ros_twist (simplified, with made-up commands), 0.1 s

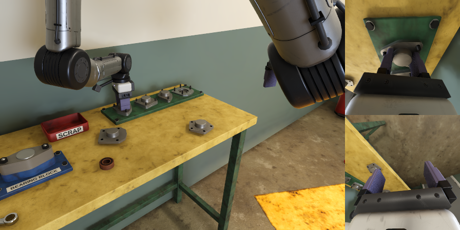R 517 22 1081, 0 0 -100, 0 -100 0, 94. L 140 449 894, 0 0 -100, -13 99 0, 42. Base. Camera 21 -449 1323, 31 83 -47, 94 -34 2

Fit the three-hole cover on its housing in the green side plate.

right_twist: {linear: {x: 0.000, y: 0.000, z: 0.000}, angular: {x: 0.00, y: 0.00, z: 0.00}}
right_gripper: {position: 0.094}
left_twist: {linear: {x: 0.000, y: 0.000, z: 0.000}, angular: {x: 0.00, y: 0.00, z: 0.00}}
left_gripper: {position: 0.057}
cmd_vel: {linear: {x: 0.000, y: 0.000}, angular: {z: 0.00}}
